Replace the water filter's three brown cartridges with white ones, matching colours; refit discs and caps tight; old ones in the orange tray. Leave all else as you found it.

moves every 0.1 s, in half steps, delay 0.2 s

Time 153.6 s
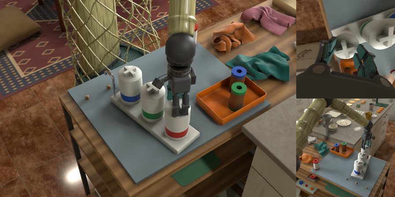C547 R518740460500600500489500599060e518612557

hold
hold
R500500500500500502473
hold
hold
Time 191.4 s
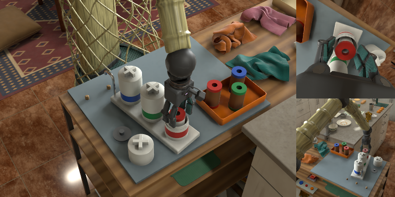C547 R518752459500600500429500430066e492606537

R466488475e479498488
R443496461500500500492e468506477
R423504454e454510470
R411508461500500500497e446508468
R408512477
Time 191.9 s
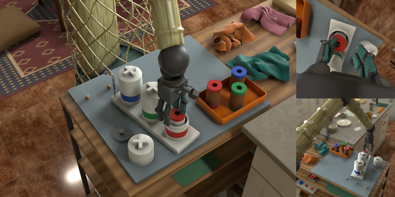C547 R509747453500600500429500430058e484604534

R408514499500500500497
R408518523
R413526539
R422536552
R436544551
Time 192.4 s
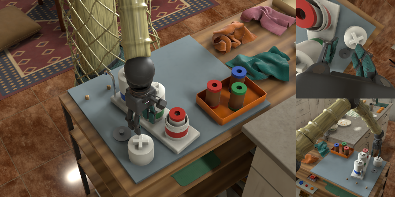C547 R486751450500600501429500430052e472602528

R457550539
R476546524
R489536513
R496524504
R500514502
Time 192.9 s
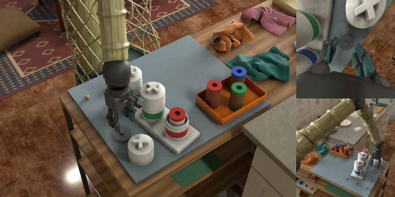C547 R471763461500600500429500430052e464604524

R502508502
hold
hold
hold
hold
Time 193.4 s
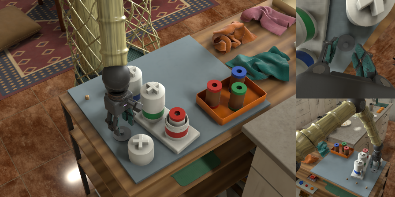C547 R471767461500600500429500430052e464607523

hold
hold
R502498502
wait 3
R500508500500500500488
R500522500500500500480
R500534500
R500536498
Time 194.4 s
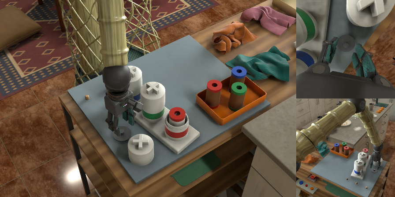C547 R471767461500600500429500430050e464607523

R500528500
R500518502
hold
R500500502
R500498502498500500475
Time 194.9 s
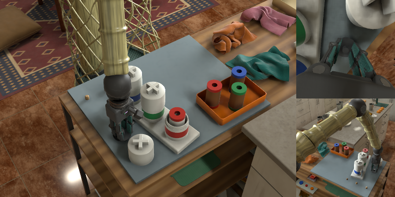C547 R471776461500600501429500430032e464614521

hold
hold
hold
hold
hold
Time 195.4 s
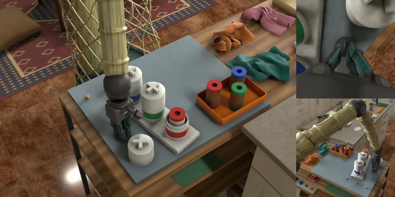C547 R471776461500600500429500430013e464614521

R502480500
R504456500e505466510
R512428497e510444521
R525408492e516438525
R543406483e528444530
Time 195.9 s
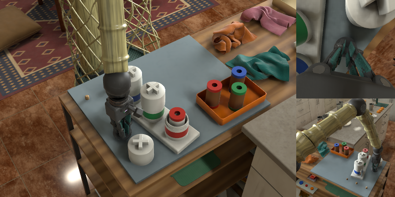C547 R471772461500600500429500430013e464611522

R562416477e538458531
R582432474e548478528
R596446477e556492526
R603462490e560502527
R606470502e560504529
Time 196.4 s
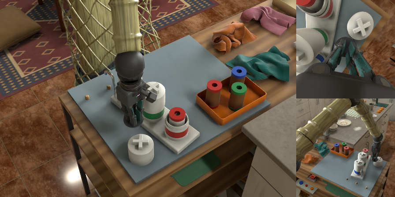C547 R487748455500600500429500430013e475598531

R603476516e560502531
R594480525e554500530
R572492526e540502523
R549502518e529508514
R523514508
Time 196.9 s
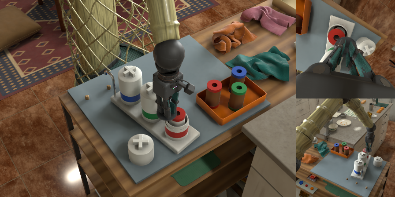C547 R511742457499600500429499430013e488598538

R508522503
R500522502
R498516502
R500508502
R500502502
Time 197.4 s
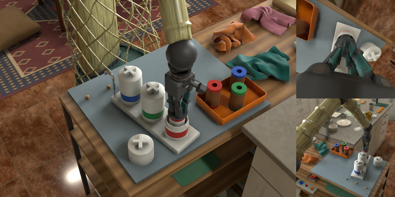C547 R518746460500600500429500430013e492601539

hold
hold
R500502500502500500519
hold
hold
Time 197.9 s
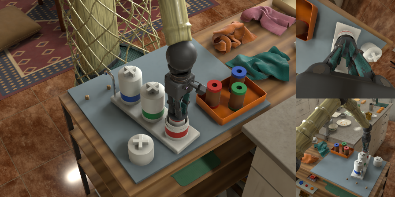C547 R518746460500600500429499430013e493602539

hold
R500492502
R500478502
R494472496498500500507
R481476488
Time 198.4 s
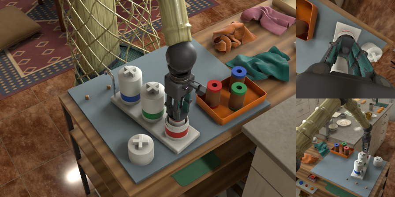C547 R518746460500600500429500430032e492602539

R458486477500500500525
R435496459
R418506445502500500519
R410512441
R416518445
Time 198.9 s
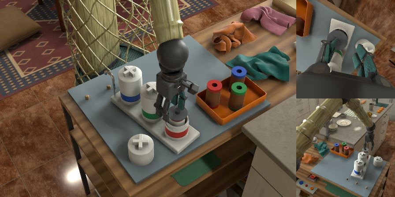C547 R510741454500600500429500430057e486599536

R427526454
R446530468
R473526484498500500500
R490522495
R500516502
